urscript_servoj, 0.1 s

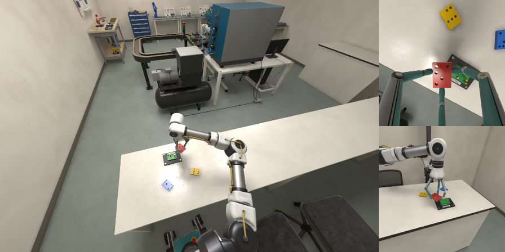R joints 97 39 -77 98 92 -103 -23, 636 -176 105, -1 0 -100, 13 99 0, 54, tips 0 -33 199, 30 17 199, -29 17 199. Torso joints 268. Camera 145 -39 944, 59 -26 -76, -41 -91 0
servoj([1.6887, 0.6802, -1.3514, 1.7119, 1.6090, -1.7972, -0.4027])
rq_move(176)
set_thumb([0.000, -0.033, 0.199])
set_index([0.030, 0.017, 0.199])
set_middle([-0.029, 0.017, 0.199])
set_torso([0.268])

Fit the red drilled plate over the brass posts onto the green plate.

servoj([1.6908, 0.6189, -1.3583, 1.7138, 1.6105, -1.7925, -0.7590])
rq_move(197)
set_thumb([0.000, -0.024, 0.197])
set_index([0.018, 0.009, 0.196])
set_middle([-0.018, 0.011, 0.197])
